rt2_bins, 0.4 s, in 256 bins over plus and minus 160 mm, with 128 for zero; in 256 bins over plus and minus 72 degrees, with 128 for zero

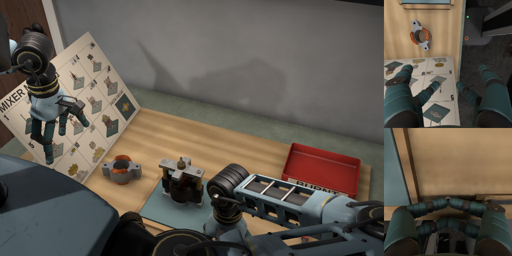R 353 -222 20, -1 0 -100, -6 -100 0, 0, tips 19 -8 109, 19 9 110, -19 6 107, -19 -5 107. L 392 194 211, 0 -1 -100, -100 6 0, 112, tips 19 64 132, 19 -71 129, -19 -24 131, -19 24 131. Base. Camera -116 -324 780, 72 27 -64, 34 -94 -1

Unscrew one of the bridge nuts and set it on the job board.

0 128 127 124 128 128 128 255 128 128 128 128 128 128 128 128 128 128 128 128 128 128 128 128 128 128 0 128 128 128 128 128 128 128 128 128 128 128 128 128 128 128
